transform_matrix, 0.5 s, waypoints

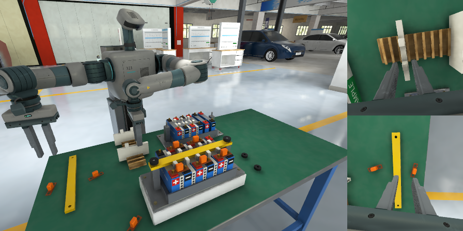R 397 -543 177, 0 0 -100, -38 -92 0, 32. L 431 -207 91, 0 0 -100, -96 27 0, 32. Base. Camera 1059 -518 538, -69 59 -42, 65 76 -2
right matrix: 0.924 -0.383 0.002 0.397 -0.383 -0.924 0.001 -0.543 0.001 -0.002 -1.000 0.177; gripper: 0.032
left matrix: -0.270 -0.963 -0.003 0.431 -0.963 0.270 0.001 -0.207 0.000 0.004 -1.000 0.091; gripper: 0.032
base: 0.000 0.000 0.000

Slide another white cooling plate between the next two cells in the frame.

left matrix: -0.270 -0.963 0.007 0.431 -0.963 0.270 0.000 -0.206 -0.001 -0.007 -1.000 0.093; gripper: 0.000
